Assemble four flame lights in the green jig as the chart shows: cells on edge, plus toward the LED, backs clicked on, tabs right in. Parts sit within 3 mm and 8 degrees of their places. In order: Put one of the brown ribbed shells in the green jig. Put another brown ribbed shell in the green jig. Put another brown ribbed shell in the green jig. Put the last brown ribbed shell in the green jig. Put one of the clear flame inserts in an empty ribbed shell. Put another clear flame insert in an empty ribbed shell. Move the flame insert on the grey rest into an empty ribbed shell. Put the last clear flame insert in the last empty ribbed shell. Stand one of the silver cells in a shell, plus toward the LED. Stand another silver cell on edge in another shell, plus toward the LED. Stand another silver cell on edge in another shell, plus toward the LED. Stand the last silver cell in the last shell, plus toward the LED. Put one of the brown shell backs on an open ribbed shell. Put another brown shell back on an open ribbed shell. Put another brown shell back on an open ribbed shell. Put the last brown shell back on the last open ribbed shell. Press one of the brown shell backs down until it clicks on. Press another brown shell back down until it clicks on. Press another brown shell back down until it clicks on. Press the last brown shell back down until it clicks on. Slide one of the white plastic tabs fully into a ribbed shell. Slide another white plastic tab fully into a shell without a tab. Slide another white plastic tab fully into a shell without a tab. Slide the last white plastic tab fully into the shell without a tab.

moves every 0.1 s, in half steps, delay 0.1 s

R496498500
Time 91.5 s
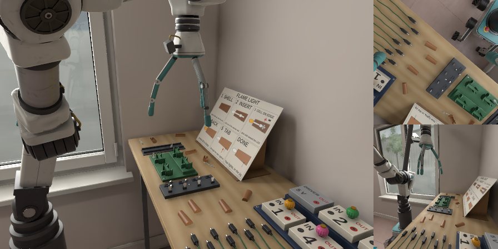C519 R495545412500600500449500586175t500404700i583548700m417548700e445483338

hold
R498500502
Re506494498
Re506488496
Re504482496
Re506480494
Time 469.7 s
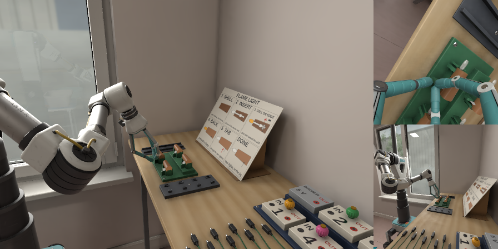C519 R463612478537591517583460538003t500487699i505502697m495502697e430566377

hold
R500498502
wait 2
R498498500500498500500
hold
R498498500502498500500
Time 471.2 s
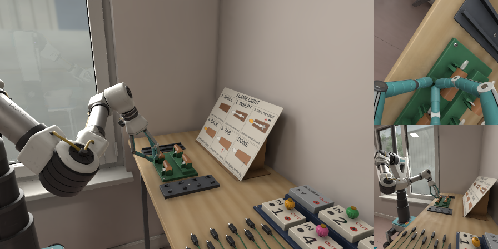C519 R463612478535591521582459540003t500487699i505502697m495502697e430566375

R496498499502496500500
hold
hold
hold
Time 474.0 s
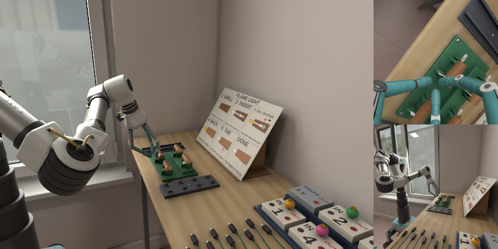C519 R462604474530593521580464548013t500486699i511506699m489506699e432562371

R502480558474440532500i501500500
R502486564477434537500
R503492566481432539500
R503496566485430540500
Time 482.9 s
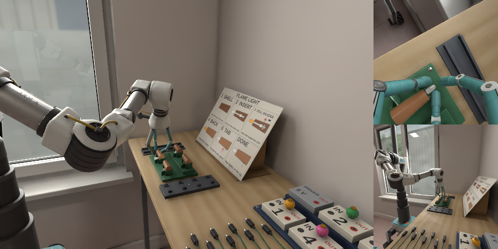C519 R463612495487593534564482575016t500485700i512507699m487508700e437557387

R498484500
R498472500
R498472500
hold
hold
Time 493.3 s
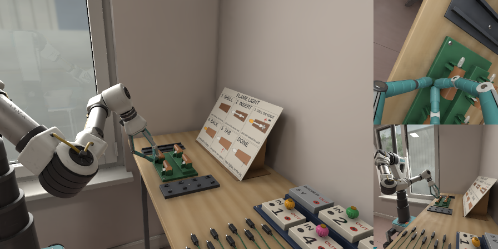C519 R463612478538590519586458527003t500487700i505501697m495502698e428568376

R496498503
hold
R496498503500502500500
R496498503500504500500
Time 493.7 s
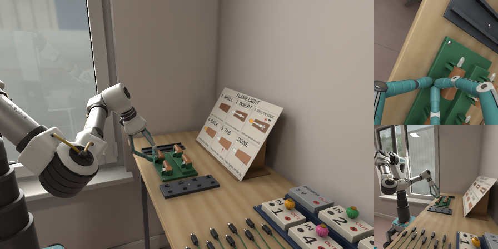C519 R463612478538590519587458526003t500487700i505501697m495502698e428568377

R498498502
R500498502
R502498502
R503498504
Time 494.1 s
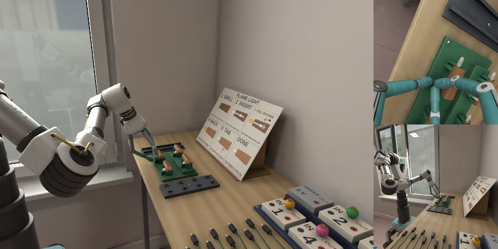C519 R463612478539590518587458524003t500487700i505501697m495502698e428568377

R503498504
hold
hold
hold
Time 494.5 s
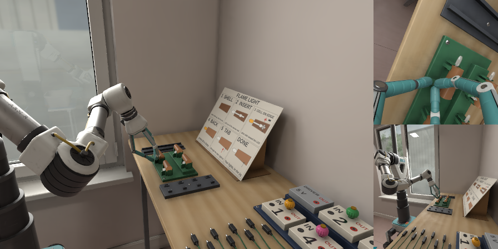C519 R463612479539590518587458524003t500487700i505501697m495502698e428568378

R498498500500498498500
hold
R498498500500496498500
R500498500
R500498500500496500500
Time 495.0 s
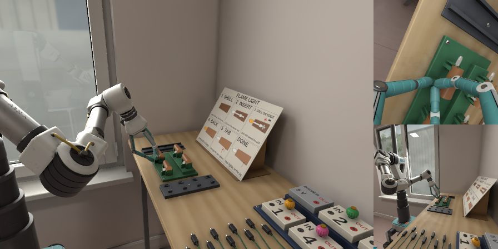C519 R463612479539590519587457525003t500487700i505501697m495502698e428568377

hold
R500498502498496500500
R500498502498496500500
R500498502498496500500
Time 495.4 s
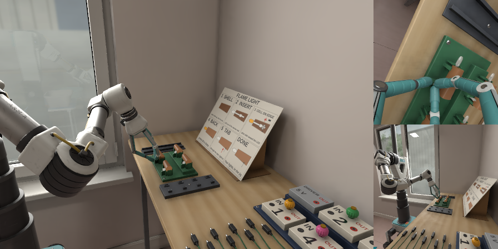C519 R464612479539590519586457527003t500487700i505501697m495501697e429568377

R500498500500496500500
R500498500500496498500
R500498500498496498500i497500499m502501500
R500498502498496498500
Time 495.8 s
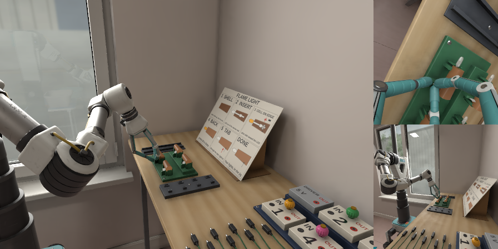C519 R464612479538590520585457530003t500487700i505501697m495501697e429567376

R500498502498496500500
R500498500500496500500
R500498500500496500500i498501500
Rm501502500
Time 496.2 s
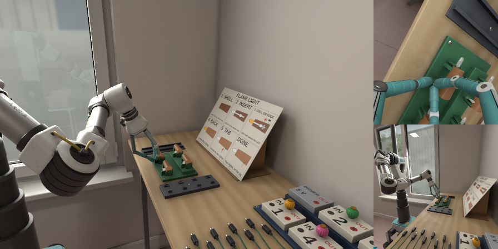C519 R464612479538590520585458532003t500487700i505501697m495500697e429567376

Rm500502500
Ri497500499
hold
Ri498500499
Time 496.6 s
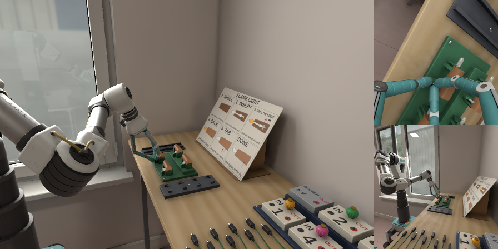C519 R464612479538590520584458533003t500487700i505501697m495500697e429567376

Ri502501500m498501500
Rt500501500
hold
Rt500501499m498502500
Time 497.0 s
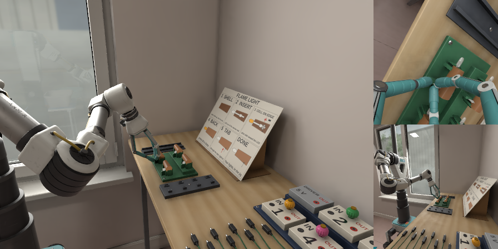C519 R464612479538590520584458533005t500487700i507501697m494500697e429566376

Rm498503501
hold
Rt500501500m498503501
hold
hold
Rt500500501
Rm499503501
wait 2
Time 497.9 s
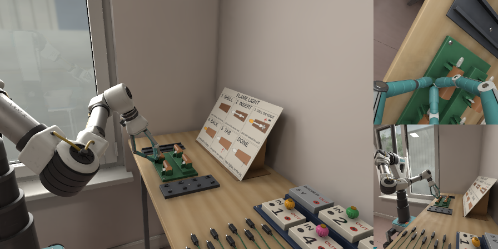C519 R464612479538590520584458533005t500487700i507502697m493501696e429566376

R492484497t500500499
R487470490t500499499
R484464474t500500499m499499501
R489468461i500501501m501499501e505484461
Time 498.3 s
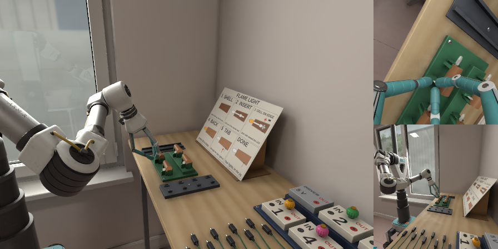C519 R463609477538590520584457533007t500486699i507502697m493503697e430566375

R494480467i499501501m501500501
R498488482t500500501i499501501m501502501
Ri500501501m500502501
Rm499501501
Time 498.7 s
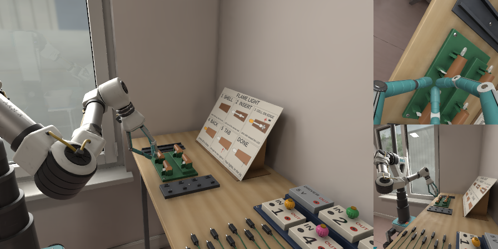C519 R462606472538590520584457533006t500487700i507503698m493503699e430564370

Ri501501501
Ri498500500m502499500
Ri498500500
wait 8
R492510515496500499500
R490522530492500499500
R491532536490500499500
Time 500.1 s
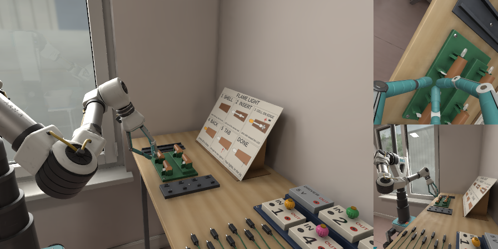C519 R462607473538591519584458533005t500487700i506504699m494503699e430564371

R498530529
R504520518496502501500
R507510509
R507502505
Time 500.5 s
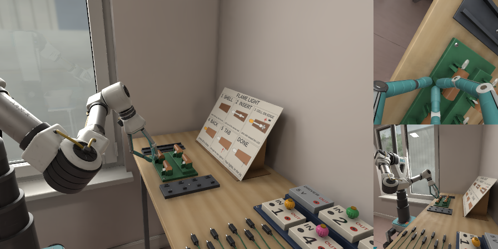C519 R462612478538591515585459535005t500487700i506504699m494503699e430566378

hold
hold
hold
hold
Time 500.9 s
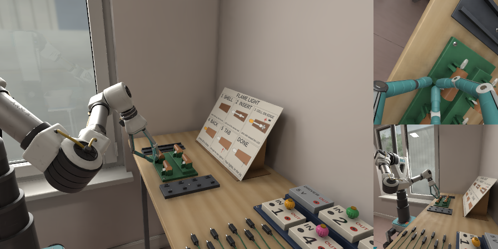C519 R463612478538591515585460534005t500487700i506504699m494503699e430566379

R491484495
R487472490
R491464475
R496466466
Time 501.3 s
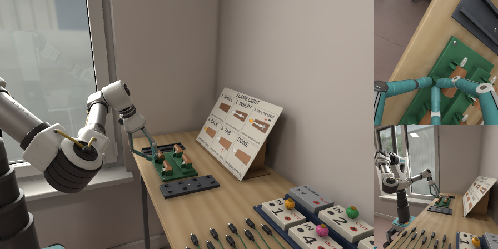C519 R462610477538591515585459534005t500487700i506504699m494503699e430566378

R500476472
hold
hold
hold
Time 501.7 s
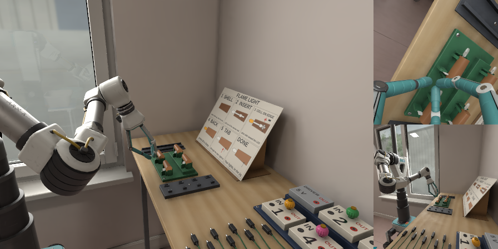C519 R462606472538591515585459534005t500487700i506504699m494503699e431565374

R501480510501494504500t500501499i505503500m495503500
R505464520499484510500t500499499i507504500m493504500e523472507
R509454539501472520500t500498500m494504500e534460516
R511458553502460530500
R513470567507452535500
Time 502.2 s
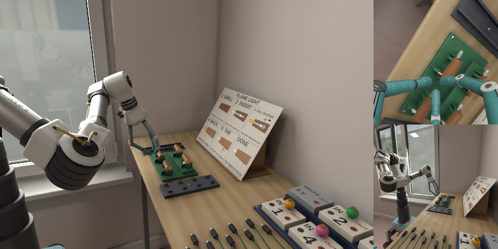C519 R462602475531593518584464541015t500486699i512507699m488507699e434561376

R515488571511446539500
R515514569515448536500
R512536563516454530500
R508548547513466522500
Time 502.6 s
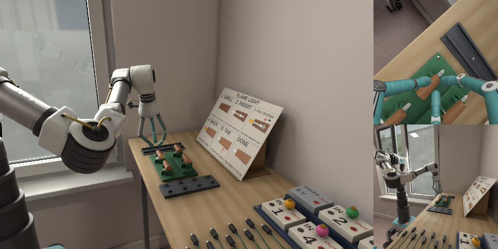C519 R463600488503596527574479564017t500485700i513508699m487508699e439555382

R504548532510476515500
R502534516
hold
R496504503502498500500
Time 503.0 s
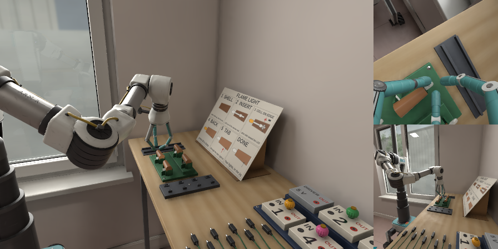C519 R464608495487594533564483575017t500485700i513508699m487508699e439556387

hold
hold
R498512500
R498526500
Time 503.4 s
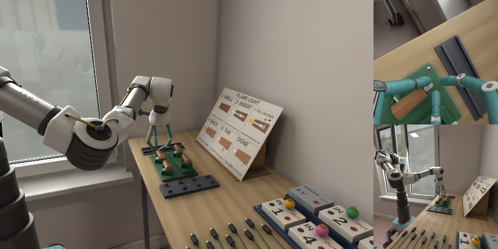C519 R464609495487593534564482575017t500485700i513508699m487508699e438557387

R500526502
R504512503
R506502503
R504498503
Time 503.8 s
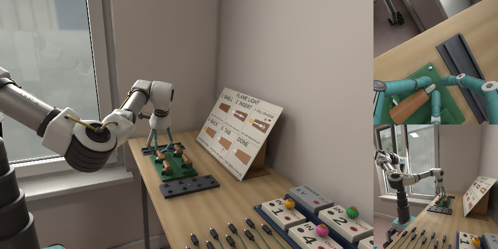C519 R464612495487593534564482575017t500485700i513508699m487508699e437558387

hold
hold
hold
R500498500
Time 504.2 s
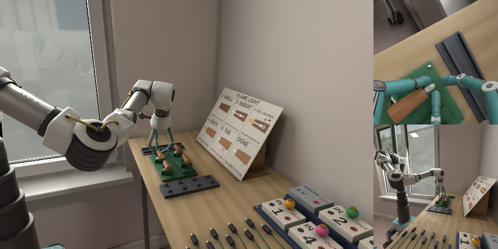C519 R465613495487593534564482575018t500484700i513508699m487508699e438558388

hold
R498498500t500501499
R496498499t500502499
R494498499
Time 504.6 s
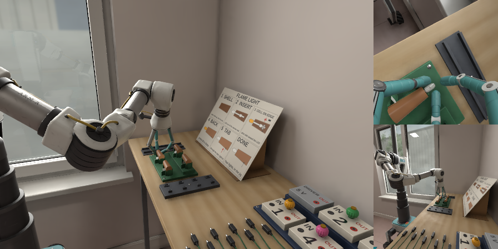C519 R465612495487593534564482575018t500484700i513508699m487508699e438558388

R492498499
R492494499t500501500
R494480499
R494460499
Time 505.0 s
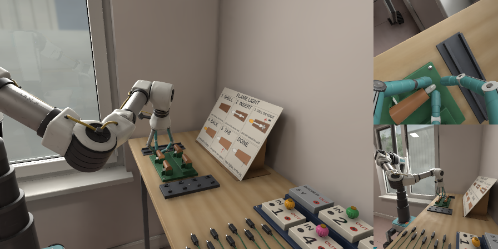C519 R464612495487593534564482575016t500486699i513508699m487508699e437558387

R493440491497506496500t500499500
R491430481495514491500
R487438465489524481500
R484454452487534476500
